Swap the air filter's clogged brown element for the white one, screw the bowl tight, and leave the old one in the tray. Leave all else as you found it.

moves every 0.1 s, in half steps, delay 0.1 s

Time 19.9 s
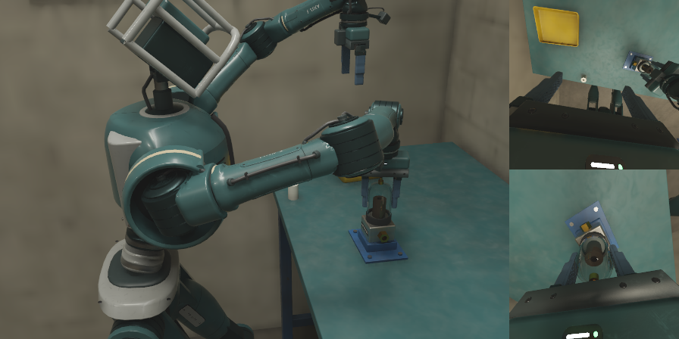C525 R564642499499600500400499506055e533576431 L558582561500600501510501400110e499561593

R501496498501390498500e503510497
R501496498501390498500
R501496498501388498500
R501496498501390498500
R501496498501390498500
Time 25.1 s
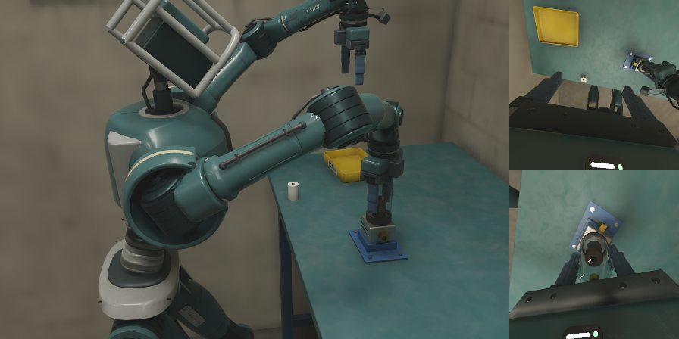C525 R564642499500600500567500575054e529565435 L557582561500600501510501400110e499561593

R498500499500416500490
R498500499500396500500e507516490
R498498499500392500500
R498498499500394500500
R498498499500394500500
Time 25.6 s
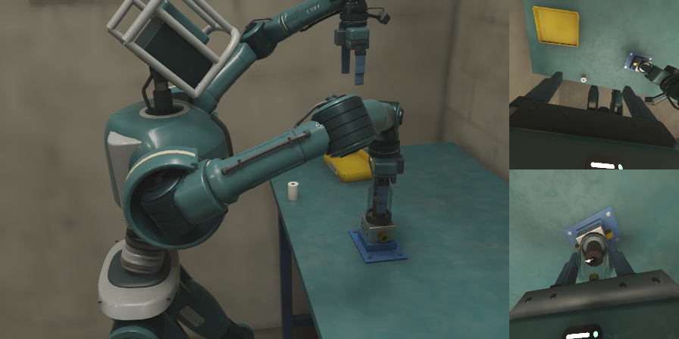C525 R564642499500600500501500600054e530568433 L557582561500600501510501400110e499561593

R498498499500392500500
R499498497498394499500
R499498497498394499500e504512495
R499498497498394499500
R501496498498392499500
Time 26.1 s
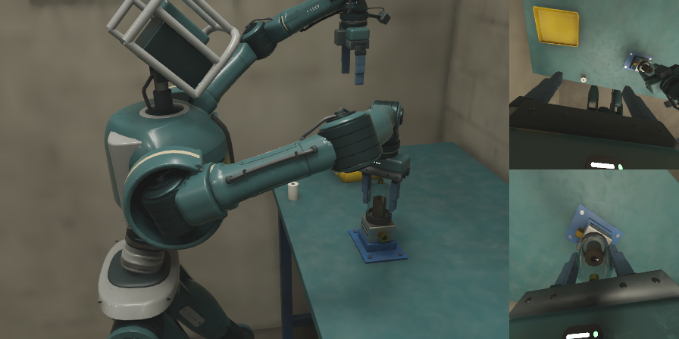C525 R564642499499600500417499556054e532574431 L558582561500600501510501400110e499561593

R501496498498394499500
R501496498499394497500
R501496498499396497500
R501496498499396497500e502506496
R501496498499396497500
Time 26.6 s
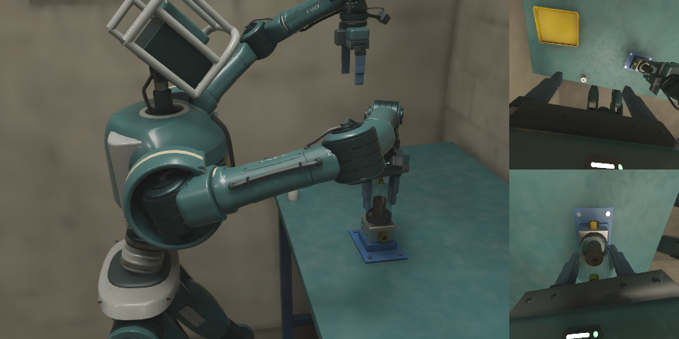C525 R564642499499600500408499460054e534579430 L558582561500600501510501400110e499561593

R501496498499396497500
R501496498501394498500
R501494498501394498500
R501494498501394498500
R501494498501394498500e501502498
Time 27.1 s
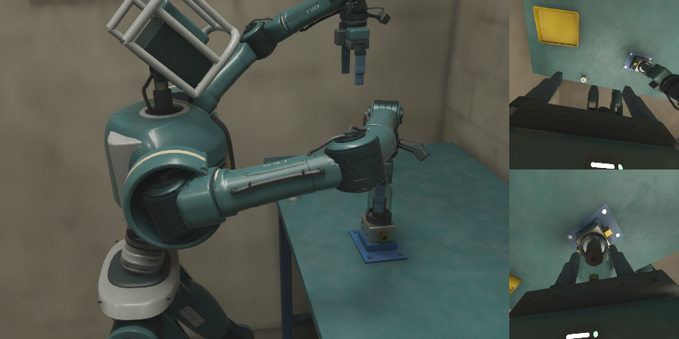C525 R564642499499600500482500402054e535582429 L558582561500600501510501400110e499561593

R501494498501394498500
R501494498501396498500
R501494498501402498500
R501494498501438498500
hold
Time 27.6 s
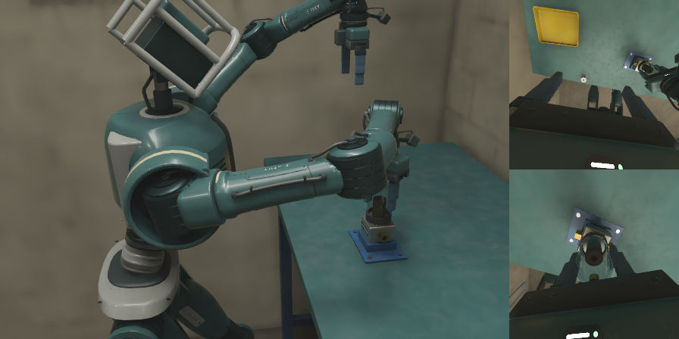C525 R564641499500600500571500430054e535585429 L558582561500600501510501400110e499561593

hold
hold
R501494498501500498515
R501494498501500498512
hold
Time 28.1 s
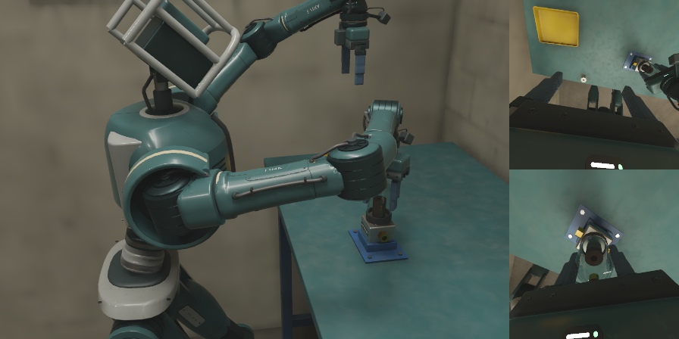C525 R564641498500600500578500437059e535585429 L557582561500600501510501400110e499561593

hold
R499500502500526500500
R499500502500570500500
R500500500500600500500e498484506
R500502500502610501500
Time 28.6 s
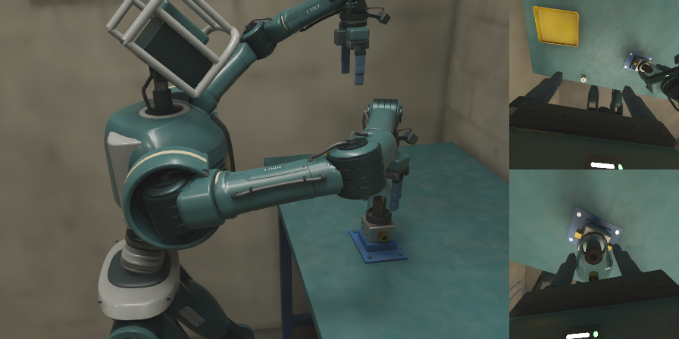C525 R564641499500600500561500420066e535584429 L557582561500600501510501400110e499561593

R500502500502610501500
R500500500500610500500
R500500500500610500500
R499500502502610501500
R500500500502610501500e497484503
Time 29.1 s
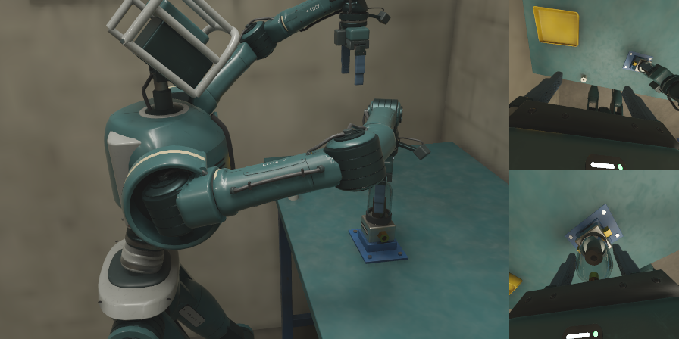C525 R564641499500600500462500407066e534581429 L557582561500600501510501400110e499561593

R500500500500610500500
R500500500500610500500
R499500502500610500500
R500500500500610500500e494480504
R500500500500610500500
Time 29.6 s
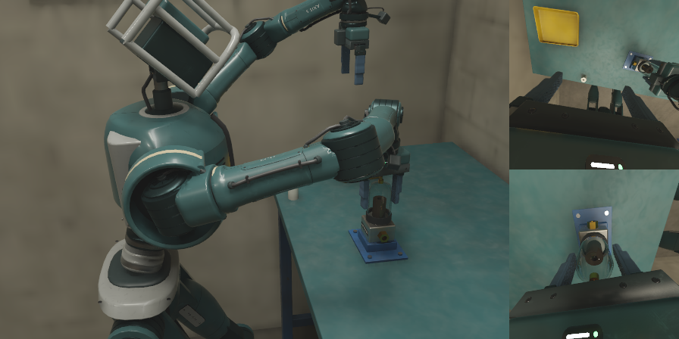C525 R564641499500600500401500486066e533577430 L557582561500600501510501400110e499560593

R500500500501610498500
R500502500500610500500
R500500500500608500500
R500500500500610500500e492478509
R499500502500610500500
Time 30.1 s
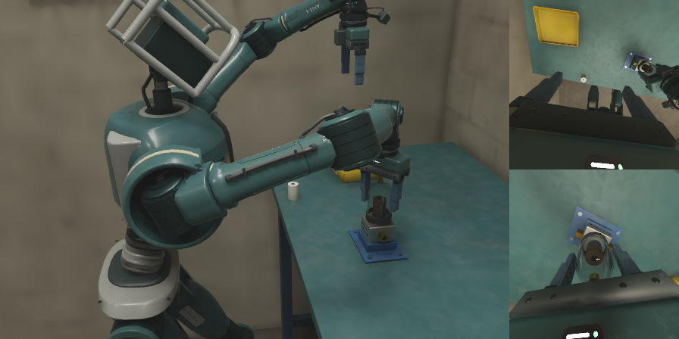C525 R564641499500600500438500578066e532572432 L557582561500600501510501400110e499560593

R499500502500610500500
R500500500501610498500
R498500499500610500500
R500500500500584500500
R502500501500542500500
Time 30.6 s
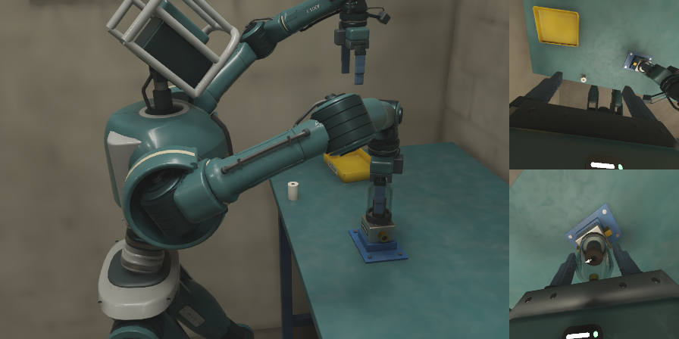C525 R564641499500600500536500593066e530567434 L557582561500600501510501400110e499561593

hold
hold
hold
R500500500500500500460
R500500500500500500460
R500500500500500500460
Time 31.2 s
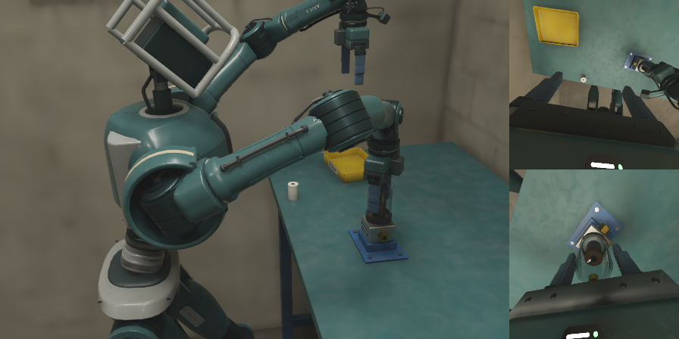C525 R564641499500600500553500585065e529566435 L557582561500600501510501400110e499561593

R500500500500500500460
R499500502500500500490
R500500500501500498490
R500500500500476500490e498498499
R499498502500436500500
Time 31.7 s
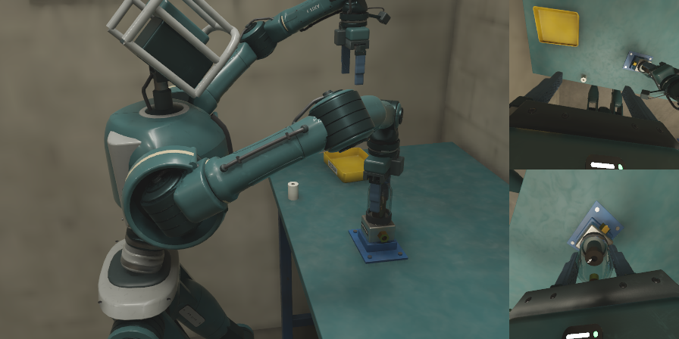C525 R564641499500600500551500586053e529566435 L557582561500600501510501400110e499561593

R499498502500408500500
R499498502500398500500
R500498500500398500500
R500498500500398500500
R500498500500398500500
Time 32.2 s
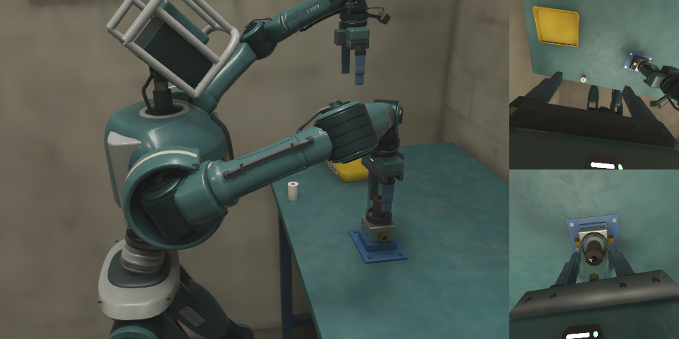C525 R564641499500600500468500595053e531570433 L557582561500600501510501400110e499561593

R499498502500398500500
R499496502500398500500e503510497
R499496502500398500500
R500496500500398500500
R500496500500398500500
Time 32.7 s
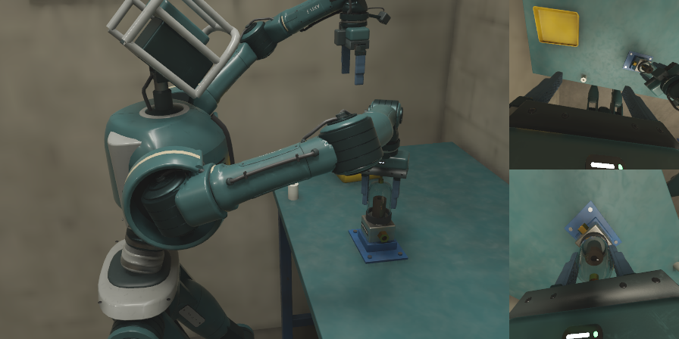C525 R564641499500600500404500528053e533575431 L558582561500600501510501400110e499561593

R500496500498398499500
R499496502498396499500
R499496502498398499500e502506501
R500494500498400499500
R500494500498400499500
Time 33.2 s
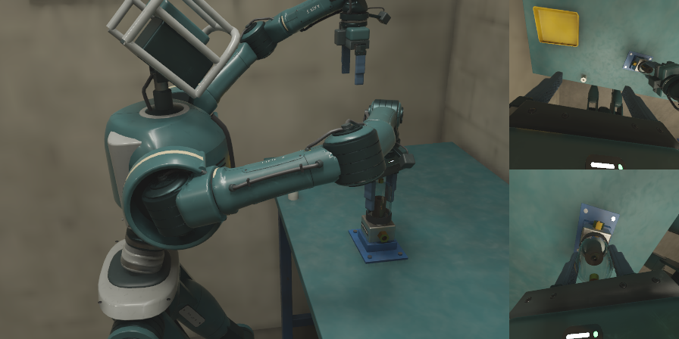C525 R564641499500600500422500438053e534579430 L558582561500600501510501400110e499561593

R500494500498396499500
R500494500498396499500
R500494500499400497500
R500494500499400497500
R500494500499398497500e500500500
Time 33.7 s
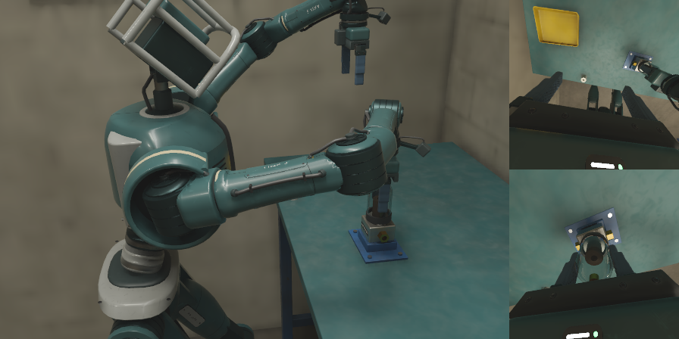C525 R564641499499600500506500400053e535583429 L558582561500600501510501400110e499561593

R500492500499398497500
R500492500499398497500
R500492500499420497500
R500492500501460498500
hold
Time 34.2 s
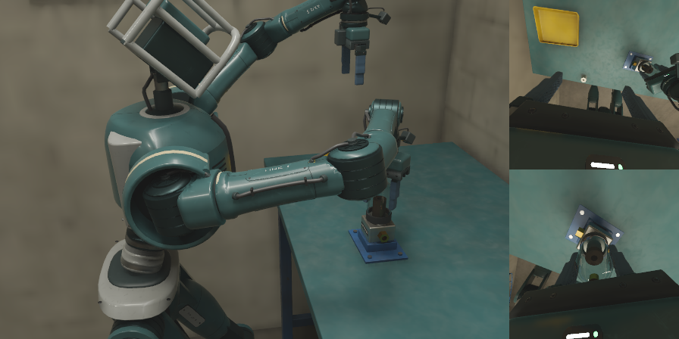C525 R564641499499600500578501437053e535585429 L558582561500600501510501400110e499561593

hold
R500492500501502498514
R500492500501502498513
hold
hold
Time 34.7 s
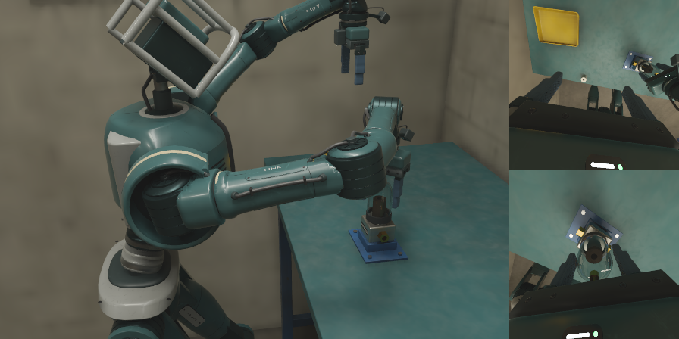C525 R564639499500600500578500438066e535584429 L557581561500600501510501400110e499561593

R500504500500506500500
R500504500500542500500
R500502500500580500500
R500500500500598500500
R500500500500602500500e497484503
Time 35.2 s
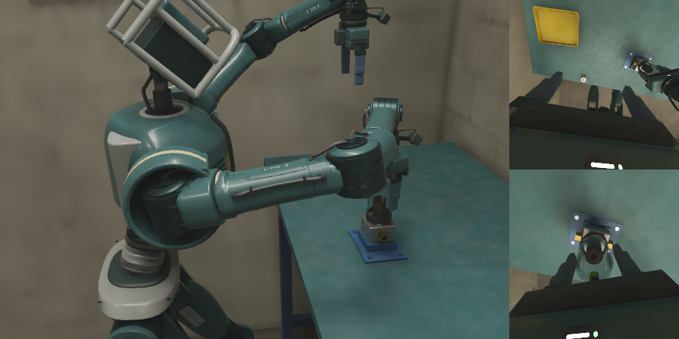C525 R564640499500600500548500412066e535584429 L557582561500600501510501400110e499561593

R498502499500604500500
R498502499500604500500
R500500500502602501500
R500500500502602501500
R500500500500602500500e497484503
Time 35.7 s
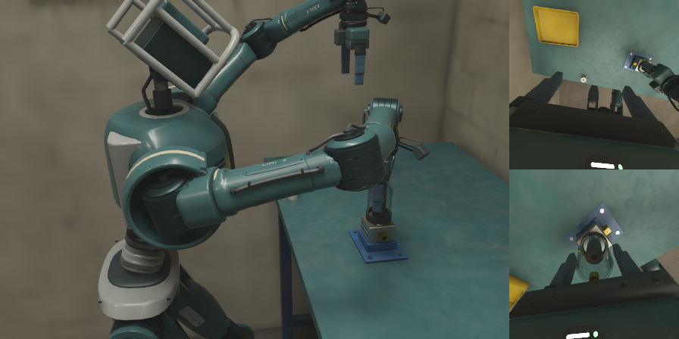C525 R564640499500600500455500411066e534581429 L557582561500600501510501400110e499561593

R500500500500602500500
R500500500500602500500
R500502500500604500500
R500500500501602498500e495484502
R500500500501602498500
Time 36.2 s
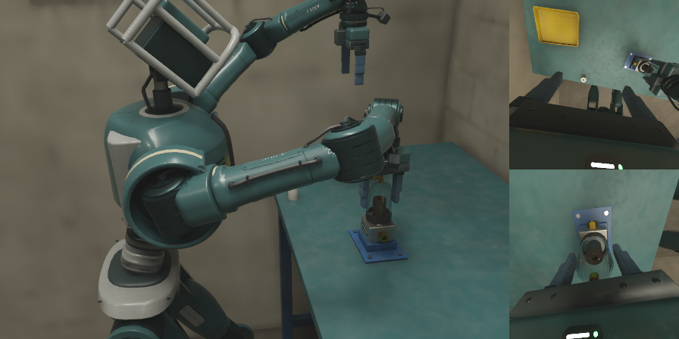C525 R564641499500600500401500486066e534578430 L557582561500600501510501400110e499560593

R498500499502602501500
R500500500502604501500e494482504
R500500500500604500500
R500500500500602500500
R500500500500602500500
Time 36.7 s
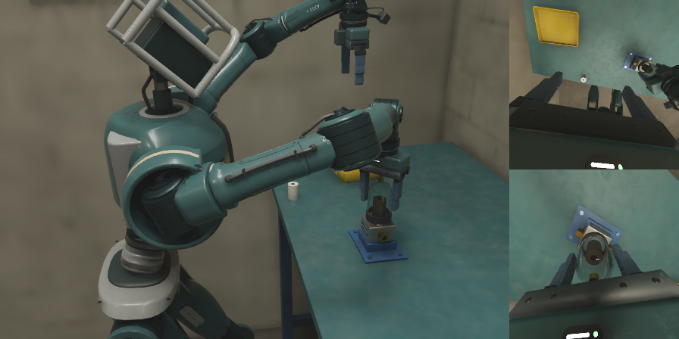C525 R564641499500600500433500574066e532573431 L557582561500600501510501400110e499561593

R500502500500594500500
R500500500500558500500
R500500500500522500500
hold
hold
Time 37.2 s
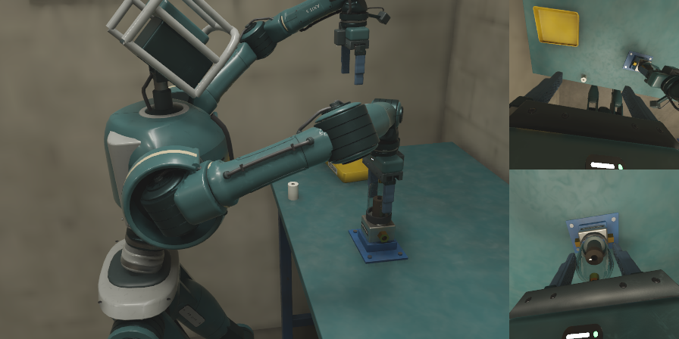C525 R564641499500600500482500598066e531570432 L557582561500600501510501400110e499561593

R500500500500500500460
R500500500500500500460
R500500500500500500460
R500500500500500500490
R500500500500492500490
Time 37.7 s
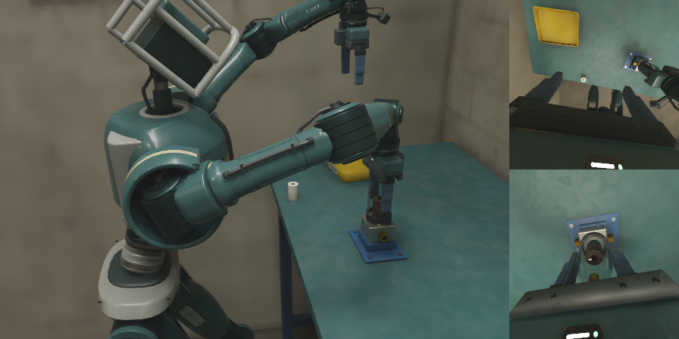C525 R564641499500600500482500598055e531570432 L557582561500600501510501400110e499561593

R500500500500456500490e501502498
R500500500500420500500
R500498500500402500500
R500498500500396500500
R500498500500398500500
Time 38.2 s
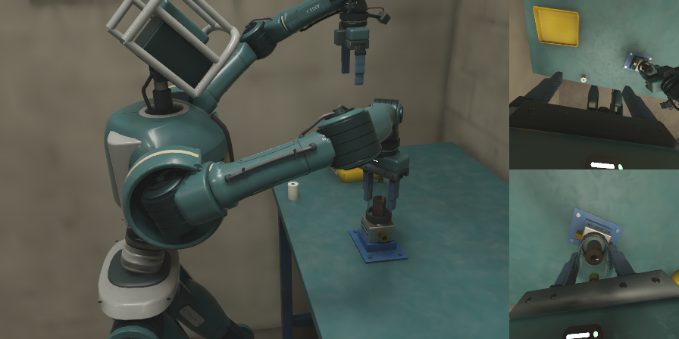C525 R564641499500600500429500571055e532572431 L557582561500600501510501400110e499560593

R500498500500398500500
R500498500498396499500e503512497
R500498500498396499500
R501498498498396499500
R501496498498398499500
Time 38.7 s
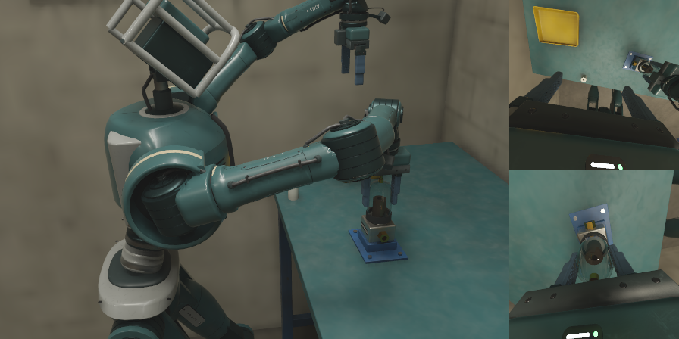C525 R564641499500600500402500482055e533577430 L557582561500600501510501400110e499561593

R501496498498398499500e501506498
R500496500498398499500
R500496500498398499500
R501496498499398497500
R501496498499398497500
